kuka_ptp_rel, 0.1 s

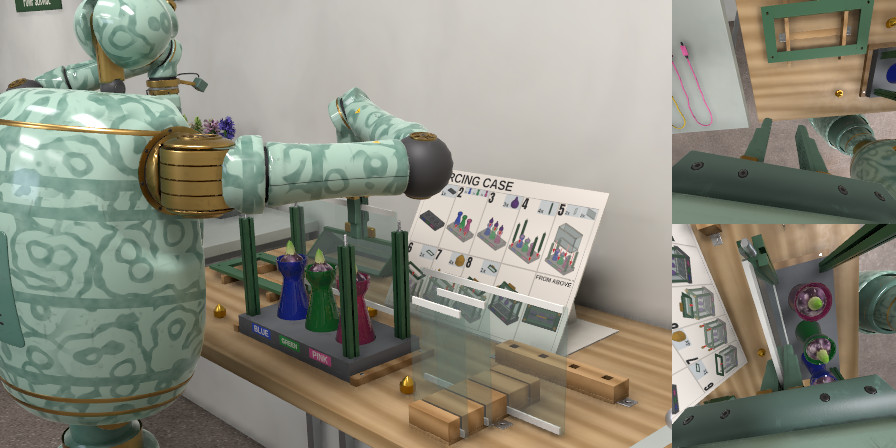R joints 95 31 -79 104 -134 123 122, 472 -112 209, 0 0 -100, -100 3 0, 3. L joints 137 77 -107 111 154 -134 64, 402 408 317, 0 0 -100, -34 -94 0, 34. Torso joints 290. Base. Camera -521 -1230 600, 62 74 -24, 76 -65 -5

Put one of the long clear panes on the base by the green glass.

R: PTP_REL {A1 -1.10, A2 0.07, A3 -0.31, A4 0.13, A5 -0.56, A6 -0.96, A7 0.49}
R: GRIP(0.0)
